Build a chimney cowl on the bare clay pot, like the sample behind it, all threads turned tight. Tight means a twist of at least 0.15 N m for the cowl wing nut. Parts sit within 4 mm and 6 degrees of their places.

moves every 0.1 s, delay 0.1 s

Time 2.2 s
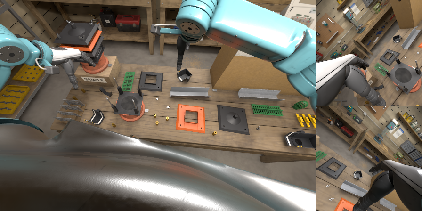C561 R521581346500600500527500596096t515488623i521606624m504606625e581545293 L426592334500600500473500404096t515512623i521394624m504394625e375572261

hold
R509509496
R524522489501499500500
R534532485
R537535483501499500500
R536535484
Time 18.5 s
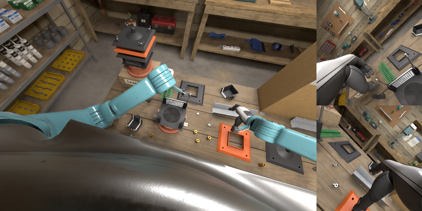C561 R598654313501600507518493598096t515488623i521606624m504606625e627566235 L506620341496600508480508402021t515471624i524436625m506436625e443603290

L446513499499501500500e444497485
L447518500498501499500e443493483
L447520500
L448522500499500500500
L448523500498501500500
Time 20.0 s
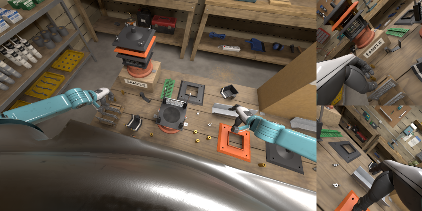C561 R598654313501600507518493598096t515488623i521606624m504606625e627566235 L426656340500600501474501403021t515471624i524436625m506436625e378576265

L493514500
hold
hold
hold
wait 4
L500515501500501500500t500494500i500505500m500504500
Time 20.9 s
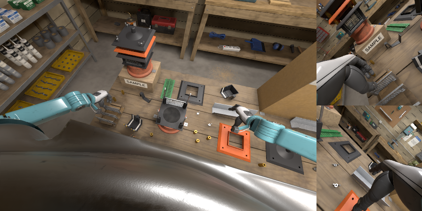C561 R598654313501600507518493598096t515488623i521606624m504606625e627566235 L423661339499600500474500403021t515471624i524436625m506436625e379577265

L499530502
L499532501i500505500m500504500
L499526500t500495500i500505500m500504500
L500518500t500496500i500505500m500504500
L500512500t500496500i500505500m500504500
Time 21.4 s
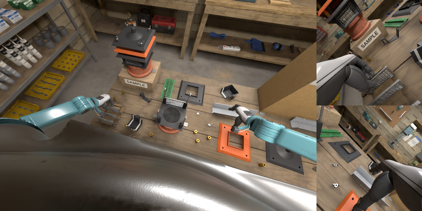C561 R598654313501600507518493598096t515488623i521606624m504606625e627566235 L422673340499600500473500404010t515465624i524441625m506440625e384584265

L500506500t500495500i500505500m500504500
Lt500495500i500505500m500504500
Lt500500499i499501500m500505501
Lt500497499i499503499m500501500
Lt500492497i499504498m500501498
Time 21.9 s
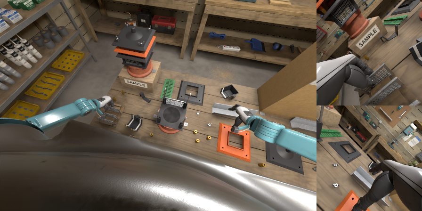C561 R598654313501600507518493598096t515488623i521606624m504606625e627566235 L422676340499600500473500404002t515462625i525446626m507446626e386586266

Lt501486496i499506498m499502497
Lt501485495m499504497
Li498507498
Lt501488496i498508497m500505498
hold
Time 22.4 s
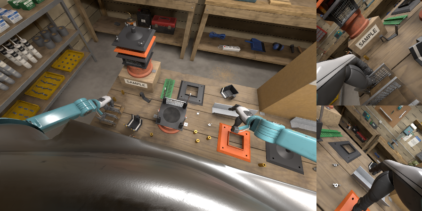C561 R598654313501600507518493598096t515488623i521606624m504606625e627566235 L422676340499600500473500404000t515460624i525446626m506445625e386586266

hold
L500481500
L501464500500501500500
L506460499500505499500
L514467498500509499500
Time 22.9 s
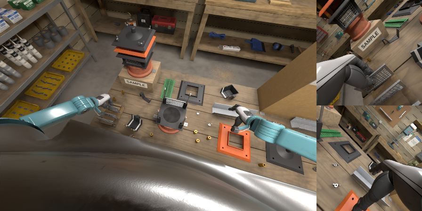C561 R598654313501600507518493598096t515488623i521606624m504606625e627566235 L422668340499600500473500404000t515460624i525447626m507445625e382582265

L522476497500513500500
L528484496500517500500
L530487496500519500500
L530488497500519499500
L530488497500519499500
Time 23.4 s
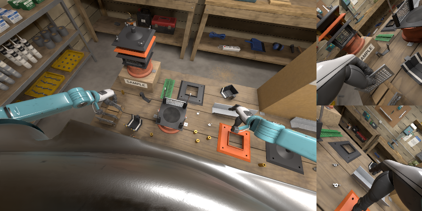C561 R598654313501600507518493598096t515488623i521606624m504606625e627566235 L434656338500600501450500414000t515460624i525447626m507445625e378573272

L531488496500519499500
L531488496500519499500
L531488496500519499500
L531488496500519499500
L530488496501519500500
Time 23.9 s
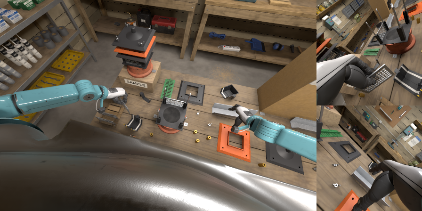C561 R598654313501600507518493598096t515488623i521606624m504606625e627566235 L450650337501600501423501436000t515460624i525447626m507445625e380571281

L530488497501519500500
L531489496500518499500
L531489496499518499500
L530488496500519499500
L530488497500519499500
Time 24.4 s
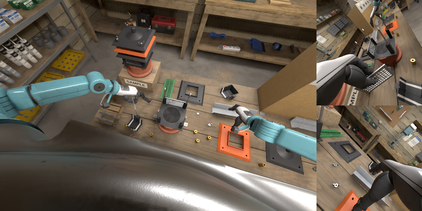C561 R598654313501600507518493598096t515488623i521606624m504606625e627566235 L467644335502600501406502465000t515460624i525447626m507445625e386574289

L530488497500519500500
L531488497500519500500
L531488496500519499500
L531488496500519499500
L530489497500518500500t503487495m499506497
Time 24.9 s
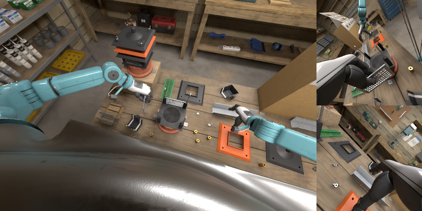C561 R598654313501600507518493598096t515488623i521606624m504606625e627566235 L483638333503600500400503500000t515461624i525447626m507445625e398579299

L530490496500516500500
L529492496500514499500
L524497495500509499500
L518502496500503500500
L510502497
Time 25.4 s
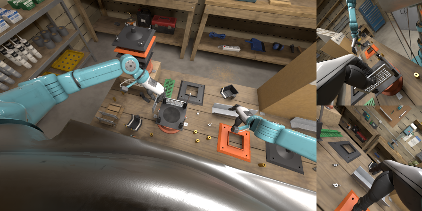C561 R598654313501600507518493598096t515488623i521606624m504606625e627566235 L498634331504600499404504527000t515461624i525447626m506446625e411582307

hold
hold
hold
hold
L503501501498498500500
L506502501497497500500
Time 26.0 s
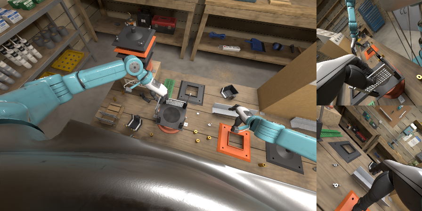C561 R598654313501600507518493598096t515488623i521606624m504606625e627566235 L501634330504600499404504527000t515461624i525447626m506446625e414582307

L507502500497496500500
L507502500497496500500
L504504500
L502505501
L501505501t502488496
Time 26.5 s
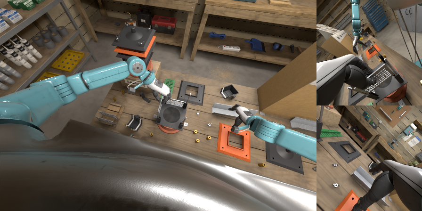C561 R598654313501600507518493598096t515488623i521606624m504606625e627566235 L504636330504600494402505521000t515461624i525447626m506446625e416584308

L500504502
L500503501
L500504500501500499500
L500506499503500499500
L499507497504500499500
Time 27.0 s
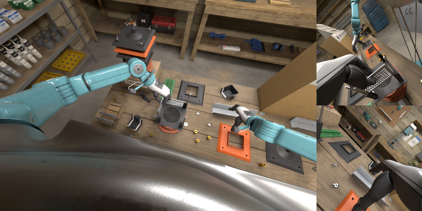C561 R598654313501600507518493598096t515488623i521606624m504606625e627566235 L504638330504600495402505521000t515461624i525447626m506446625e417585307

L499505497503500499500
hold
hold
hold
L500511500
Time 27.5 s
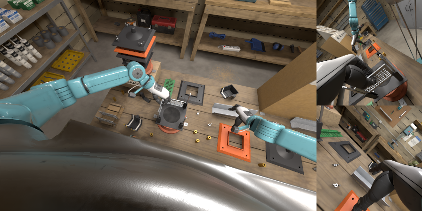C561 R598654313501600507518493598096t515488623i521606624m504606625e627566235 L504640330506600499402506521000t515461624i525447626m506446625e415585306

L500523500500500501500
L500529500
L500528500
L500521499
L500512500
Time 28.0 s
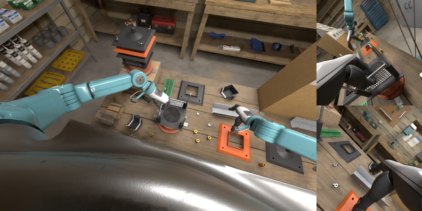C561 R598654313501600507518493598096t515488623i521606624m504606625e627566235 L504652330505600499402505521000t515461624i525447626m506446625e418589303

L500505500
hold
L500500500
hold
Lt501491497i498505498m500504498
Lt500497499i499502499m500501499
L500498500t500501500i500499500m500499500
Lt500501500i500499500m500499500
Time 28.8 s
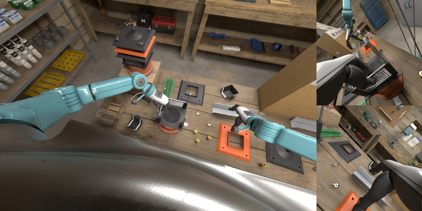C561 R598654313501600507518493598096t515488623i521606624m504606625e627566235 L504654330505600499402505521000t515461624i524447626m506445625e419590303

L500496500t500502500i500498500m500498500e498496504
L500487500t500502500i500497500m500497500
L500477500t500505500i500493500m500494500
L499464501t500508500i500490500m500492500
L500452500
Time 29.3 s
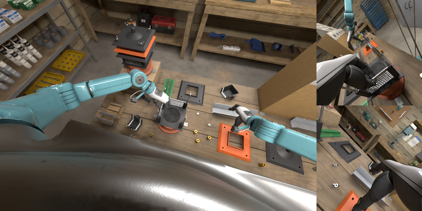C561 R598654313501600507518493598096t515488623i521606624m504606625e627566235 L504649329505600499402505521008t515465625i524443626m506441625e417588304

L500447500
L498450500i500499500
L489465500500495500500
L478483500500488501500
L470501500499484501500
